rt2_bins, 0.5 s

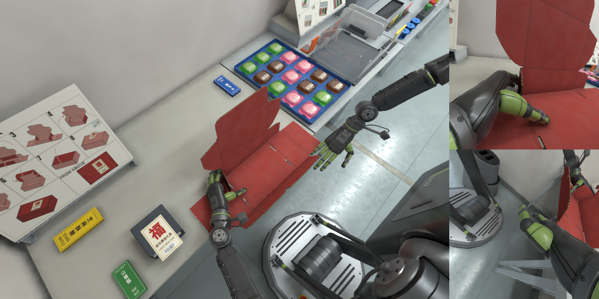R 304 -216 737, 1 -6 -100, -5 100 -6, 41, tips 74 92 59, 26 143 96, 4 153 102, -18 145 97, -44 122 86. L 473 205 795, 25 -80 -55, -93 -5 -36, 96, tips 40 10 122, 19 -107 124, 4 -107 125, -12 -107 122, -28 -105 102. Base. Camera 249 422 1597, 37 -31 -87, -64 -77 0

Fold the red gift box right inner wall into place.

0 138 125 128 127 128 134 146 128 128 128 128 128 128 128 128 128 128 128 128 133 132 124 129 128 126 128 128 128 0 128 132 127 129 129 128 128 128 128 128 128 128 128 128 128 128 128 128
